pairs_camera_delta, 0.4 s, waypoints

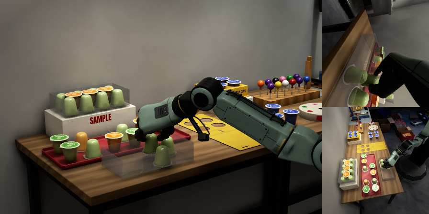R -26 89 1552, -11 44 89, -99 4 -14, 16, tips 20 32 148, 20 81 150, 8 54 76, -14 51 67. Camera 588, -1 -96 -28

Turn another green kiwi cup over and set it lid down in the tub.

position x=-2 y=+18 z=+8 rotation rx=-0.5 ry=+0.1 rz=-0.2 grip=+1 thumb thumb_x=+0 thumb_y=-1 thumb_z=+0 index index_x=+0 index_y=+1 index_z=+0 middle middle_x=+0 middle_y=-1 middle_z=+0 ring ring_x=+0 ring_y=+0 ring_z=+0
